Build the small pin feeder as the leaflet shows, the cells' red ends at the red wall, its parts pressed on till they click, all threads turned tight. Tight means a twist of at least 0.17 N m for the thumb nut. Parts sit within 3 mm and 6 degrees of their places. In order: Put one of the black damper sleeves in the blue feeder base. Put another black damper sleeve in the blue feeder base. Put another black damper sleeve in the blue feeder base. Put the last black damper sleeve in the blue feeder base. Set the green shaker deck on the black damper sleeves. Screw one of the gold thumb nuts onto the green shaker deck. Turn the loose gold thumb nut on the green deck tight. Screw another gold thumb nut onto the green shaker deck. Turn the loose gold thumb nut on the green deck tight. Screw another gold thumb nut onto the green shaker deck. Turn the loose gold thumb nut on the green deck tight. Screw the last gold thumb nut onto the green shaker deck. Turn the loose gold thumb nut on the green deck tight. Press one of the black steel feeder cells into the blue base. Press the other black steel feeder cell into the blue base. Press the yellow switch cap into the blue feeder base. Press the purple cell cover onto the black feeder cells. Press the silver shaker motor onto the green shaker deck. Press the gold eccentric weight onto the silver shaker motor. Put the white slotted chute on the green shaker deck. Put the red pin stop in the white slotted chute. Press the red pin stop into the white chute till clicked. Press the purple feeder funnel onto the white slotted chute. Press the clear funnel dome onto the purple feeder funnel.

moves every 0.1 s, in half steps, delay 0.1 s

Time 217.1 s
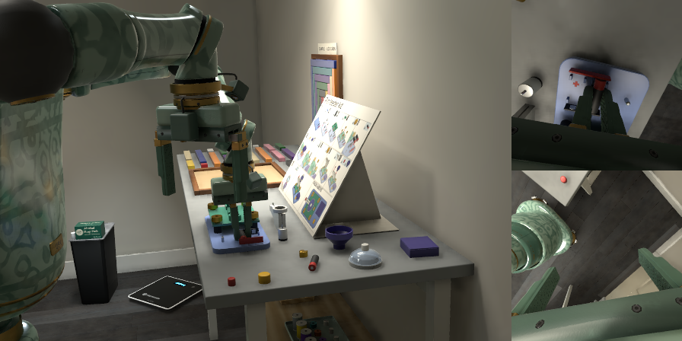C512 R481545441500600500590500456110e452492375 L488593525500600500402500482013e458499579

hold
hold
L500498500500502500510
L500498500500502500506
hold
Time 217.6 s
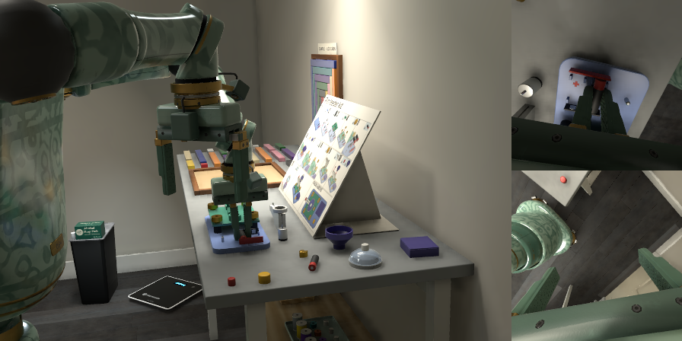C512 R481545441500600500590500456110e452492375 L488593525500600500402500483023e458499579

hold
L499488498
L499472498
L513464487500504500500
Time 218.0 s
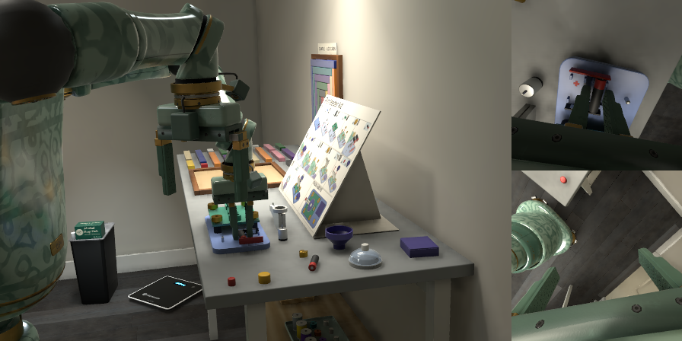C512 R481545441500600500590500456110e452492375 L488591525500600500401500483019e457497579

L538466470500512500500
L560476452500518500500
L574492441500522500500
L579500438500526500500
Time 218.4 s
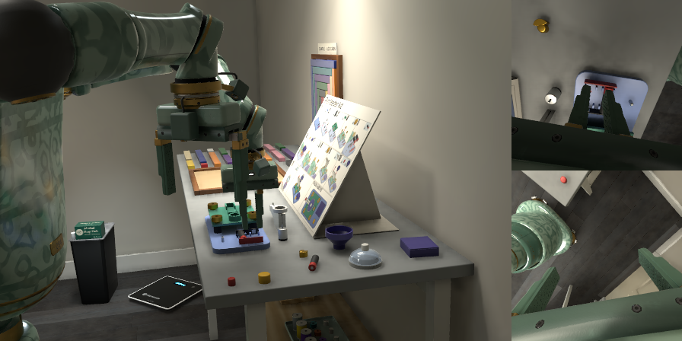C512 R481545441500600500590500456110e452492375 L498585517500600500400500493019e462498569

L581504437500526500500
L578504440499524498500
L575504442499524498500
L562504452501520497500
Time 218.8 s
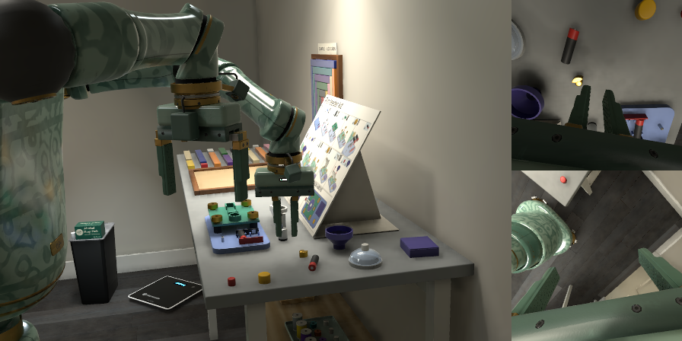C512 R481545441500600500590500456110e452492375 L515586503499600500401500512019e467508549

L542504465501514497500
L525502480499508498500
hold
L503500501
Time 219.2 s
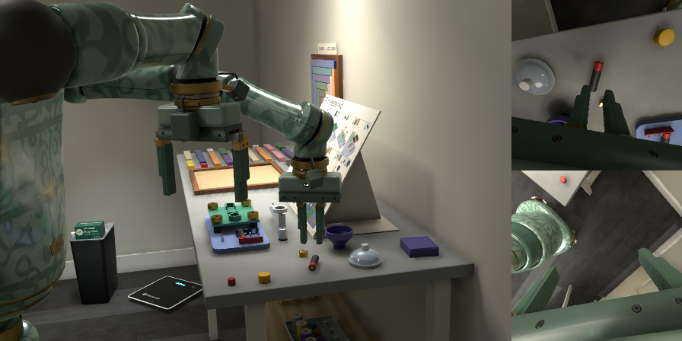C512 R481545441500600500590500456110e452492375 L523586496499600499402500521019e466512538

hold
hold
L498508492502502499513
L497518483
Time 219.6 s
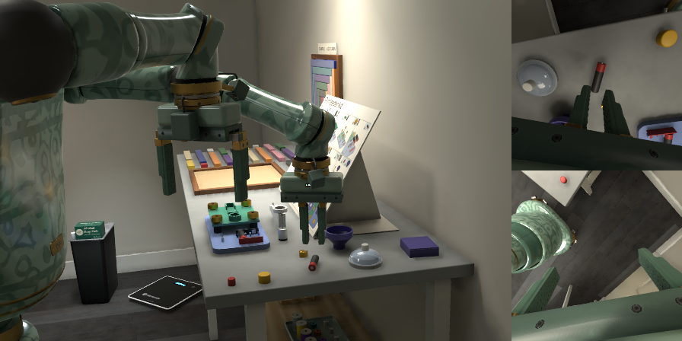C512 R481545441500600500590500456110e452492375 L523587496500600500402500522032e466513537

L496530486500502500500
L499538494
L499538498
L500528500
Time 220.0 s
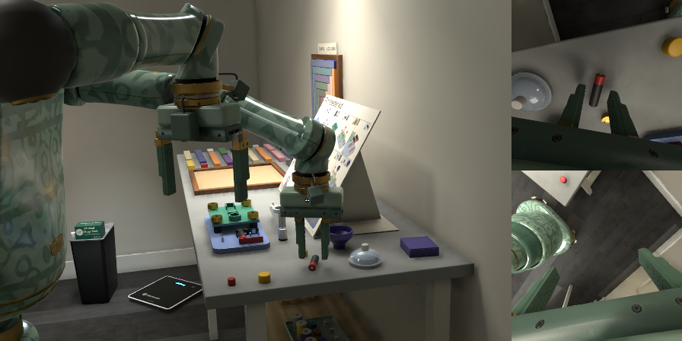C512 R481545441500600500590500456110e452492375 L523595494500600500403500523032e465518532

hold
L497502499
hold
hold
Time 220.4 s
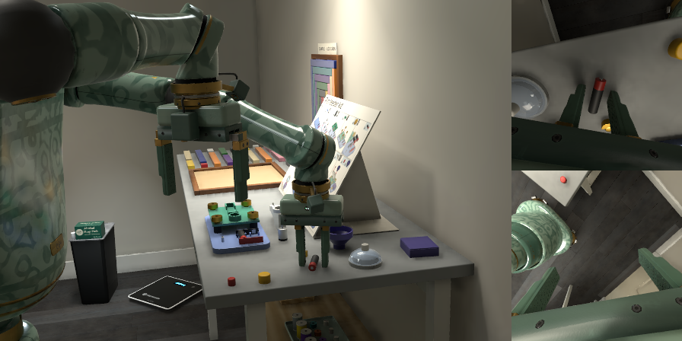C512 R481545441500600500590500456110e452492375 L523596494500600500403500523032e465519532

L500500500500500500468
hold
hold
hold
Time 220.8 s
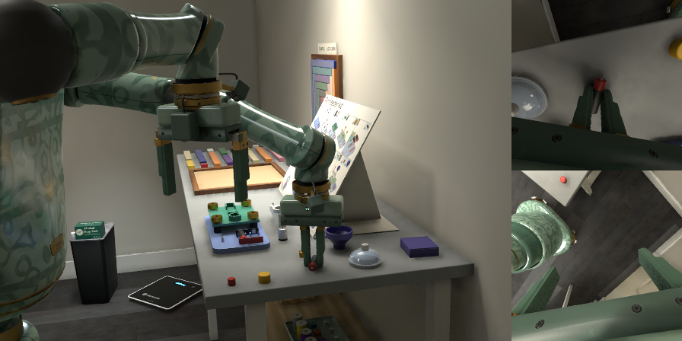C512 R481545441500600500590500456110e452492375 L523596493500600500403500523013e465520531

L498496501
L498480501
L498464504500498500500e506466522
L480456521500492500500
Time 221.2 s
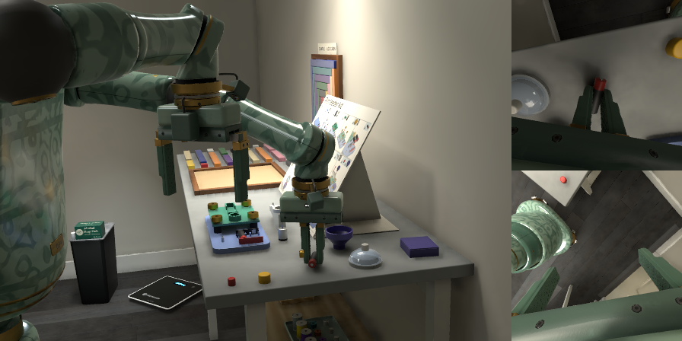C512 R481545441500600500590500456110e452492375 L523593494500600500403501522013e466516534

L460454546500484500500
L444462562500478500500
L433474571498474501500
L430480573499472503500e477448601
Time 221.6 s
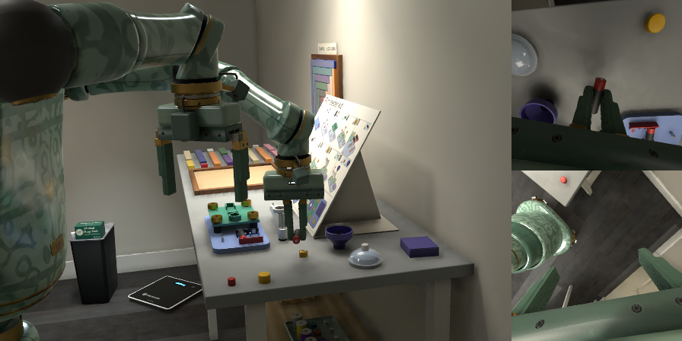C512 R481545441500600500590500456110e452492375 L512585506502600500400502507013e466503557

L431482575499474503500e473452589
L433488571501474502500
L441496564501476502500
L457506548501482502500
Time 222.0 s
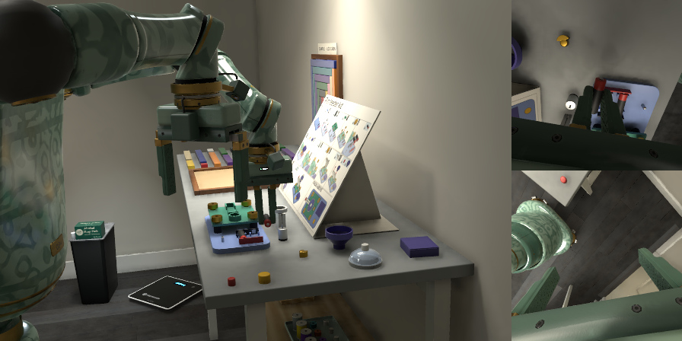C512 R481545441500600500590500456110e452492375 L498583522501600500401501488013e459495575

L472514531501488502500
L488510515
hold
hold
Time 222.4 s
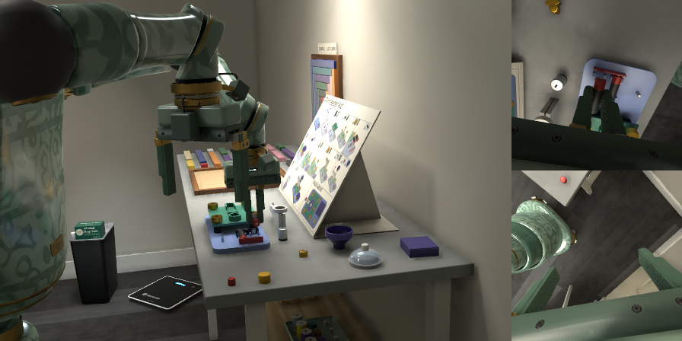C512 R481545441500600500590500456110e452492375 L495585526500600500402500482013e457495578

L498516501
L499530503
L501530502
L500520500
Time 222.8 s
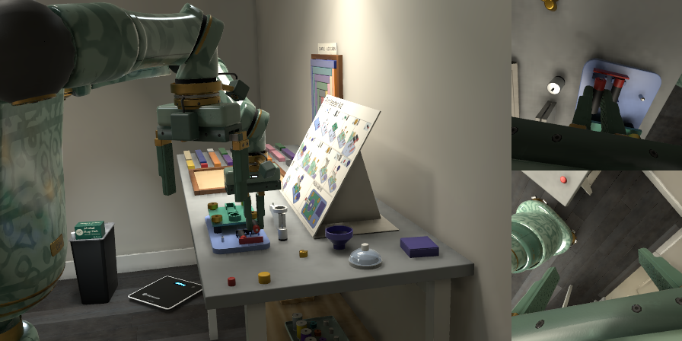C512 R482545441500600500590500456110e452492375 L495590526500600500402500482013e458498578

L497510499
hold
hold
hold
L500510500
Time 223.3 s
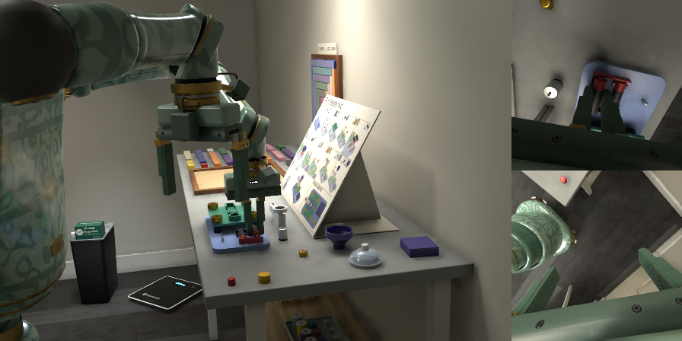C512 R481545441500600500590500456110e452492375 L495591526500600500402500483013e458499578

L500520500
L498524501
L498530501
L498524501
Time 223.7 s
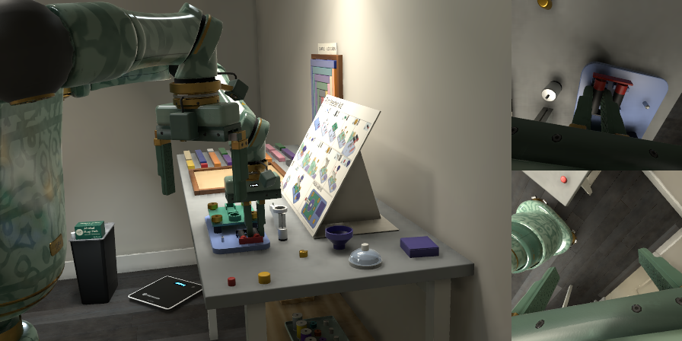C512 R481545441500600500590500456110e452492375 L495593526501600500402501482013e459501577

hold
hold
L498518501
L498510501
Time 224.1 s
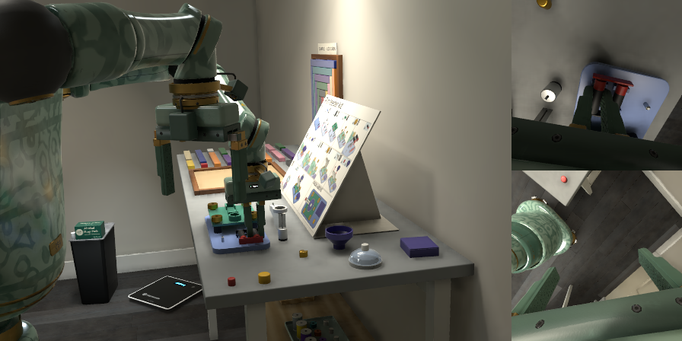C512 R481545441500600500590500456110e452492375 L495593526501600500402501482013e459501577

L498504501
L498498501
hold
hold
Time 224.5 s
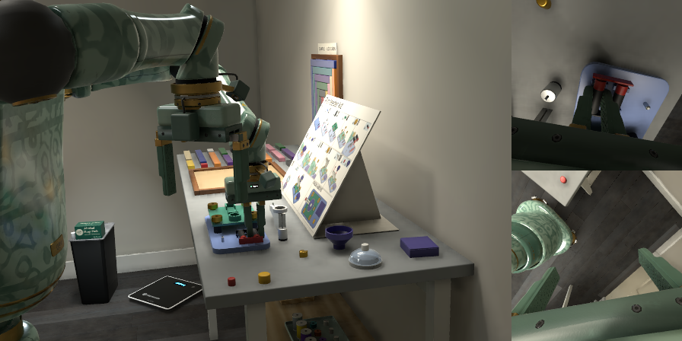C512 R481545441500600500590500456110e452492375 L495593526500600500402500482013e459501578

hold
hold
L498498501500500500510
L498498501500500500506
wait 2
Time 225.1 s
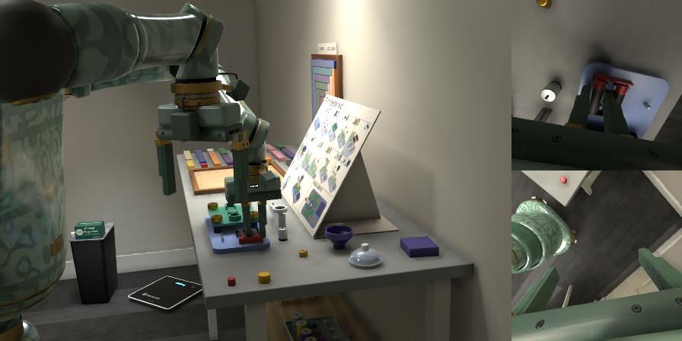C512 R481545441500600500590500456110e452492375 L495593526500600500402500482019e458501578

L499488498
L499472498
L502464480
L507464446500504500500e517476459
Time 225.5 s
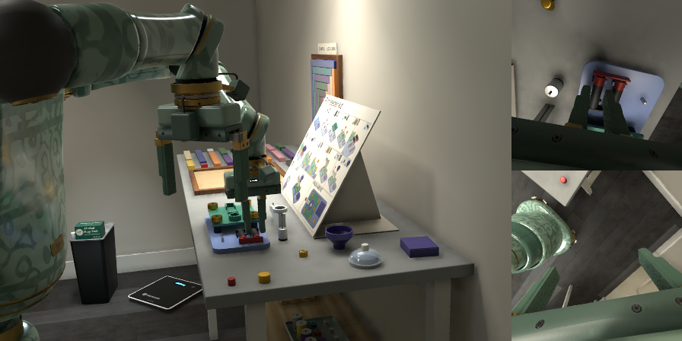C512 R481545441500600500590500456110e452492375 L495588525500600500402500482019e458498577

L510476417500508500500
L512490401500508500500
L512500397500508500500
L513500396500508500500
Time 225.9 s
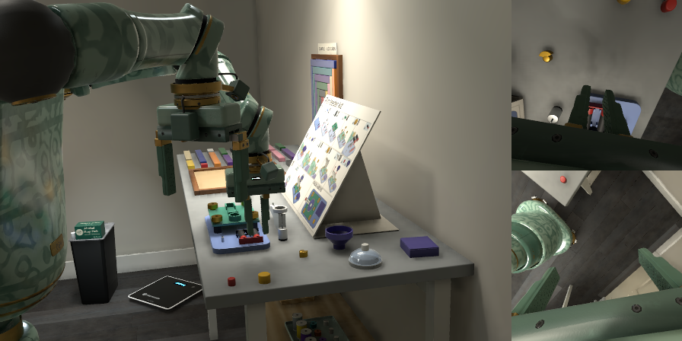C512 R481545441500600500590500456110e452492375 L497585505500600500401500488019e464497561

L513500398500508500500
L510500402497508499500e511516414
L508502418497508499500e505514427
L507500442499506498500
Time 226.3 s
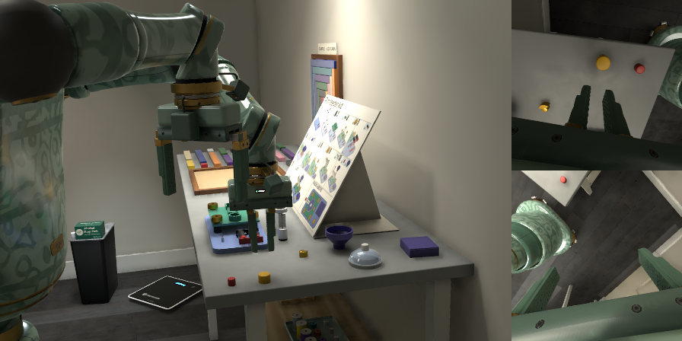C512 R481545441500600500590500456110e452492375 L500586484500600500400500494019e467501542

L503500467
L502498487
hold
hold
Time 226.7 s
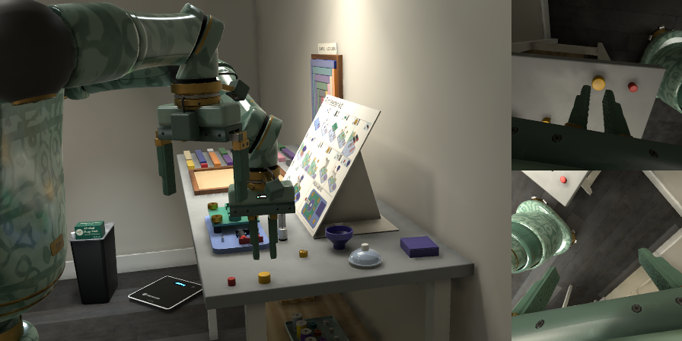C512 R481545441500600500590500456110e452492375 L500586479500600500400500495019e467502538

L500500500500500500518
hold
hold
hold
L498504501
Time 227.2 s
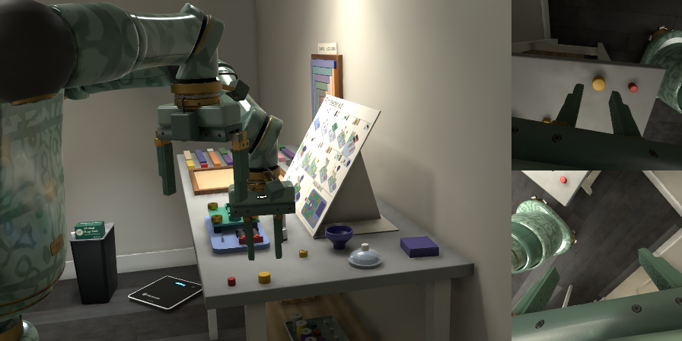C512 R481545441500600500590500456110e452492375 L500586479500600500400500495037e467502538

L497516499
L496528500
L496538500
L497536499
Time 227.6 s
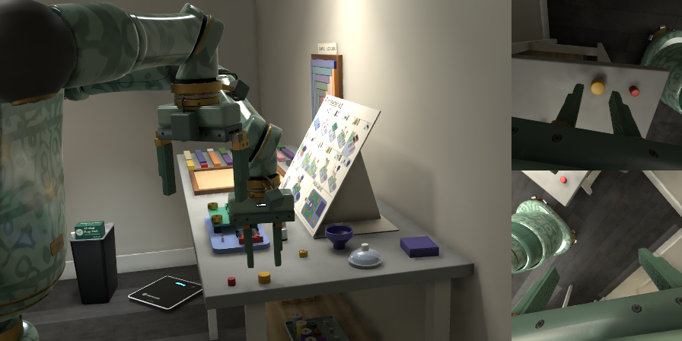C512 R481545441500600500590500456110e452492375 L500592479500600500400500495037e467506537

L497530499
L500518500
hold
hold
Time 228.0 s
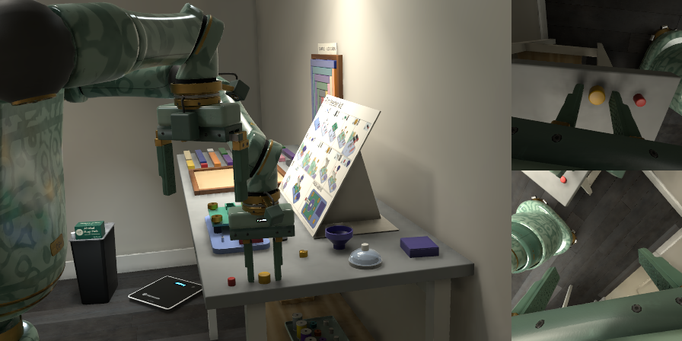C512 R481545441500600500590500456110e452492375 L500596479500600500400500495037e466510536

hold
L498498501500500500463
hold
hold
hold
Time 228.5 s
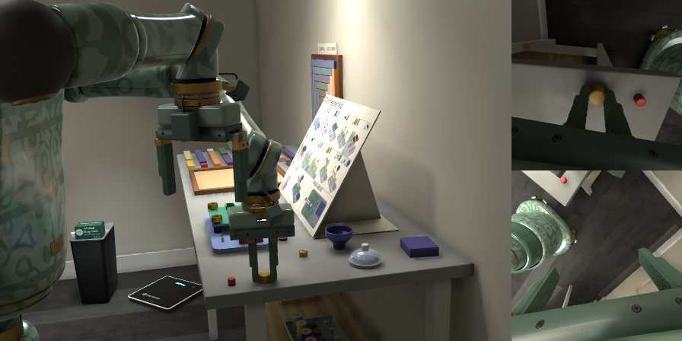C512 R481545441500600500590500456110e452492375 L499596479500600500400500495021e466510536

L500488500
L498470501
L488458519500506500500
L472456550500514500500e500450561
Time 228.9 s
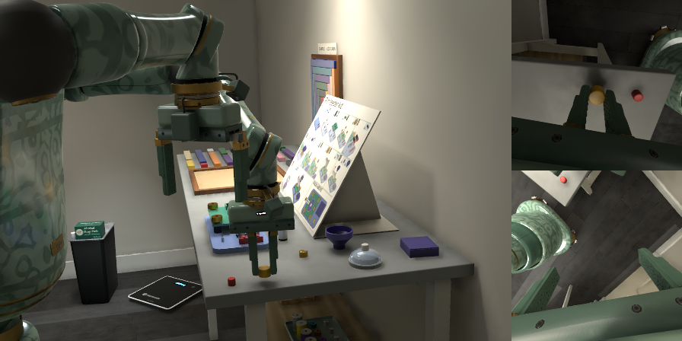C512 R481545441500600500590500456110e452492375 L499591481500600500400500497021e467505539

L460464576500520500500
L450476591500522500500
L447484598501524502500
L448484600501526502500
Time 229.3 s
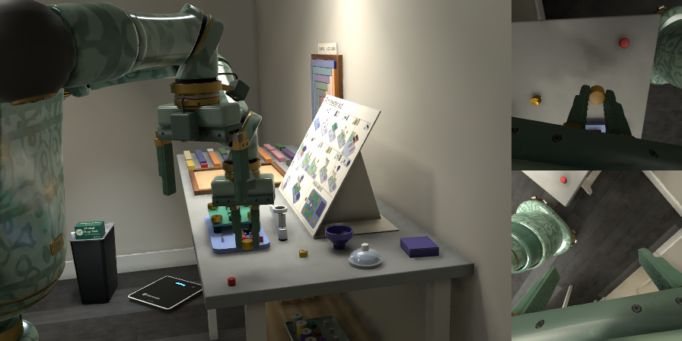C512 R481545441500600500590500456110e452492375 L489585499501600499401501513021e464497560

L448486600501524502500
L448492595501524502500
L458502577503520501500e466494568
L470516554503514501500e477502542
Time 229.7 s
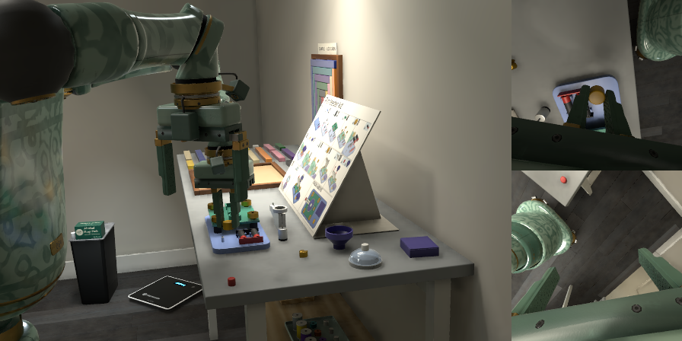C512 R481545441500600500590500456110e452492375 L480583519501600499405501530021e457494580

L484516531501510502500
L494508513
hold
hold
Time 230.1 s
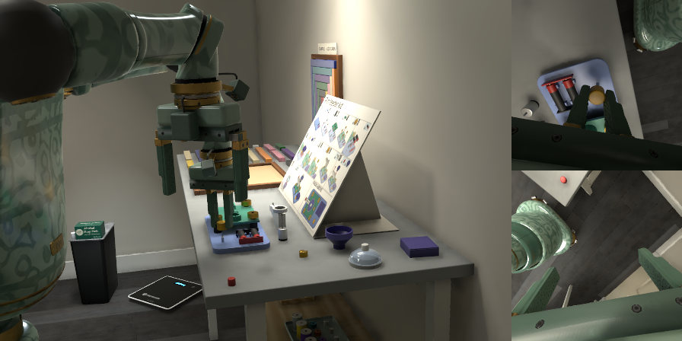C512 R481545441500600500590500456110e452492375 L478585523500600499406500534021e455496583

hold
L498512501
L497524502
L497526499
L499518498
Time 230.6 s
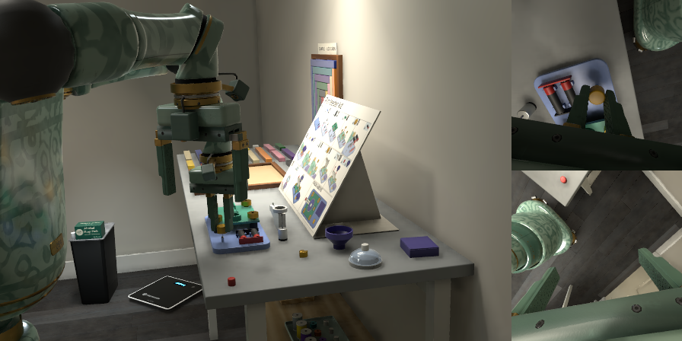C512 R481545441500600500590500456110e452492375 L477589523500600499406500534021e455498583

L498510501
L498502501
hold
hold
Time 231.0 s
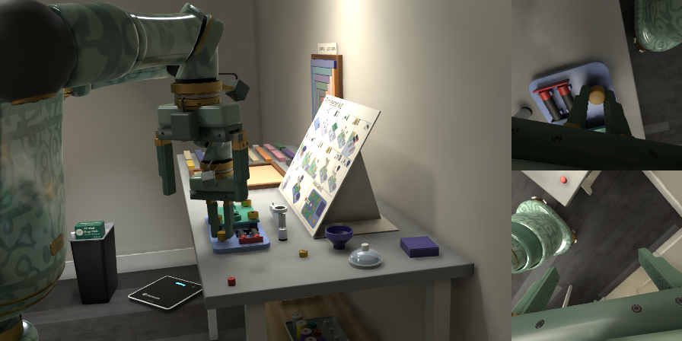C512 R481545441500600500590500456110e452492375 L477591523500600499406500534021e455499583

L500508500
L500518500
L498520501
L498524501
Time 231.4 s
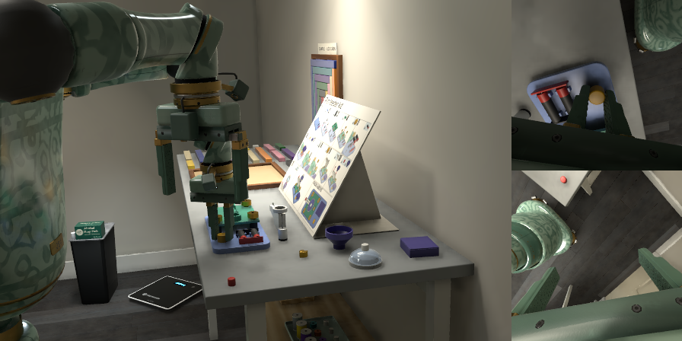C512 R481545441500600500590500456110e452492375 L477592523500600499406501534021e456500582

L498526501
hold
hold
L498518501
L498512501
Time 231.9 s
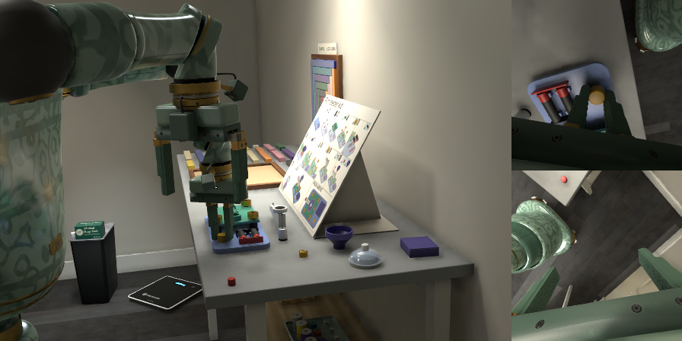C512 R481545441500600500590500456110e452492375 L477592523501600499406501534021e456500582

L498504501
L498500501
L500498500
hold
hold
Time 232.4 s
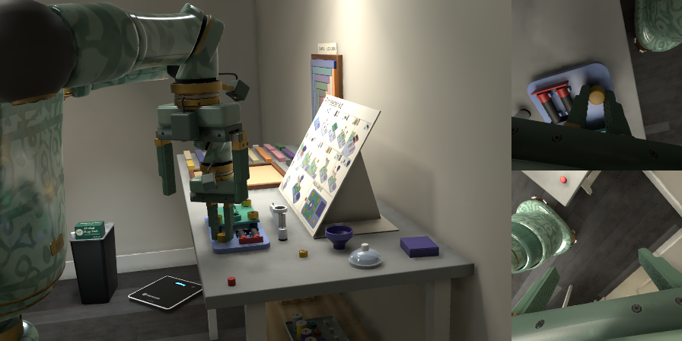C512 R481545441500600500590500456110e452492375 L477592523500600499406500534021e456500583

hold
R500500500500500500461 L500498500500500500513
hold
hold
hold
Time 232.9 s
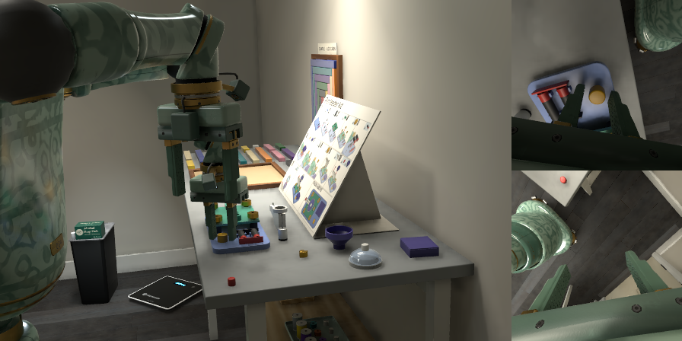C512 R482545441500600500590500456071e452492375 L477592523500600499406500534034e456500583

R503504501500496500500 L497490499
R512512500500490500500 L497474499
R526522496500482500500 L498456508500496500500
R539532495500474500500 L500438526500488500500
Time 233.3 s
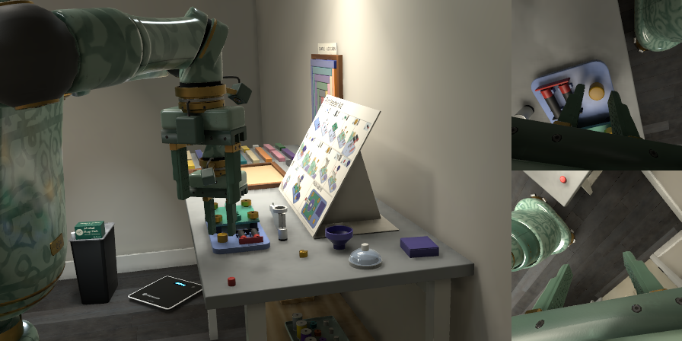C512 R485548441500600500593500463071e453494376 L477586524500600499406501533034e454497584

R547538497500470500500 L500438549500474500500
R550540498500468500500 L499456575500462500500
R540534497499472498500 L498470593501454502500
R528524497501480497500 L499474599501452502500e433498567
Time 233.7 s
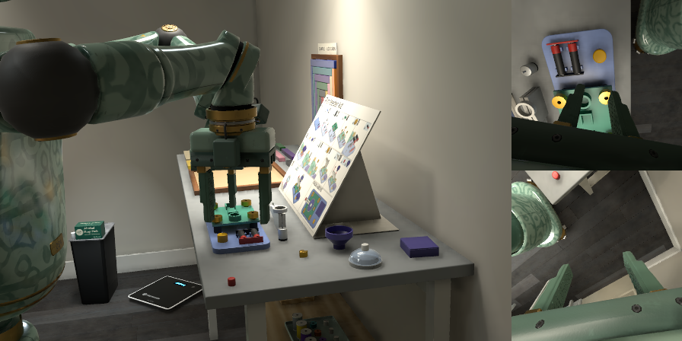C512 R495556440499600500599501485071e456502379 L478576539501600500400501507034e444490596

R518514498501488497500 L499474599500452500500e432504561
L498474597500452500500e428514558
L497476595501454502500e435518547
L498478588501458502500e441512538
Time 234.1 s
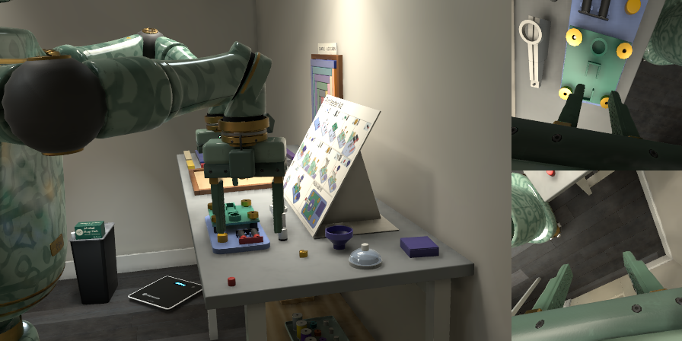C512 R497558440500600500600500490071e457504379 L478570559501600499404500472034e429493609

L499482571500464500500
L500488549501474502500
L502492529503486501500
L500496512
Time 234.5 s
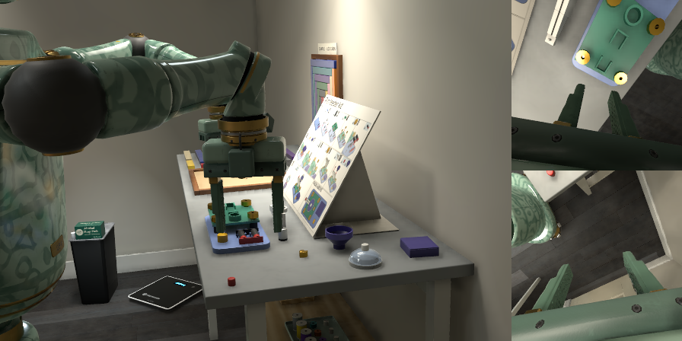C512 R497558440500600500599500490071e457505379 L479568571500600500412500453034e421494613

hold
L500500500500500500500
hold
B501501500
B503502502
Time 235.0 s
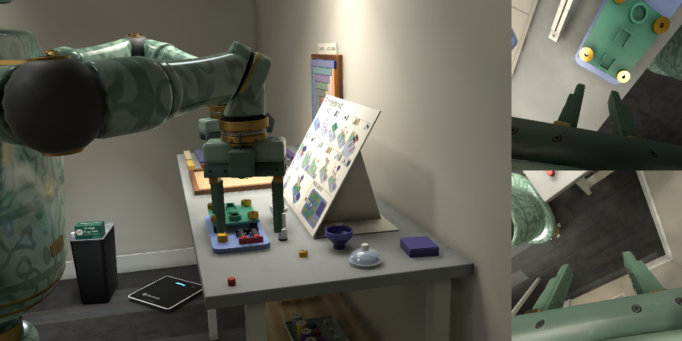C512 R497558440500600500599500490071e457505379 L479567571500600500412500453034e421494613

B506505504
B509508505
B512510507
L498500501 B515512509
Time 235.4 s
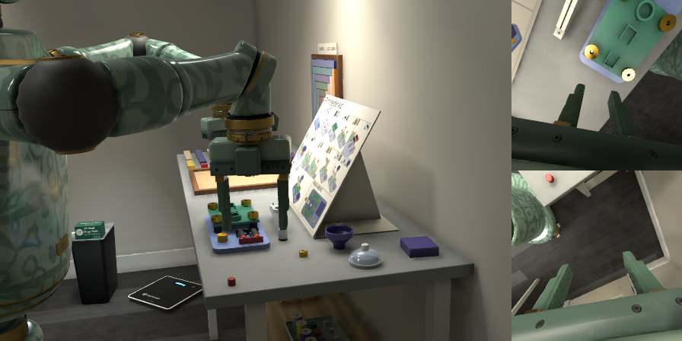C512 R500558444500600500600500491071e462505384 L481567575501600500412500452034e423494617

B518514510
B520516511
B521518513
B523519514
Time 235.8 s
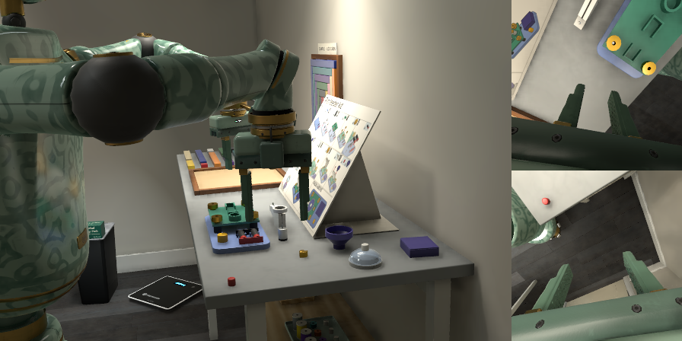C512 R510558455500600500600500494071e474505394 L485567585500600500414500449034e426494626

B524520514
B524520514
B524521515
B524520515
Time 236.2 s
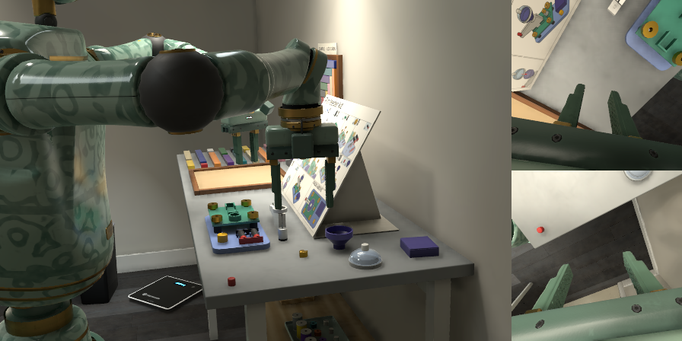C512 R521558470500600500600500499071e488505408 L491568599500600500416500445034e430494637

B524520514
B523519513
B521518512
B519516512
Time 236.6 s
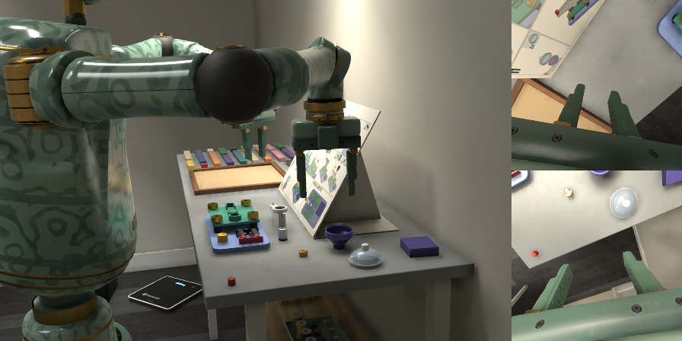C512 R531558486500600500600500503071e501505422 L496568613500600500419500442034e434494648

B517514511
B515512509
B512510507
B509507505
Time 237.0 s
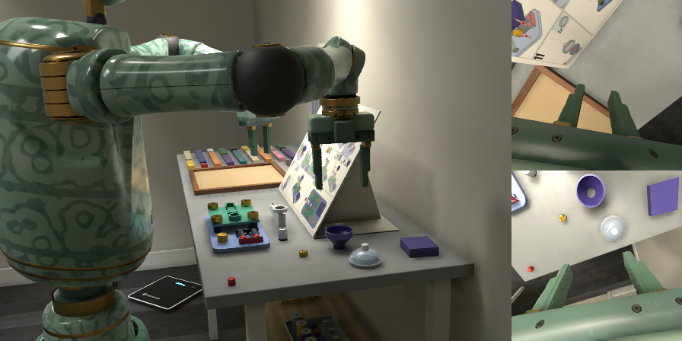C512 R538558497500600500600500506071e509505431 L499568623500600500420500439034e435494656

B506504503
hold
hold
hold
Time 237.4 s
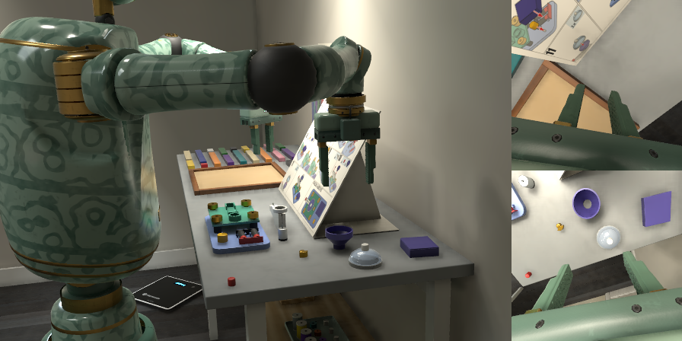C512 R540558500500600500600500507071e511505433 L500568626500600500421500439034e436494657

hold
hold
hold
hold
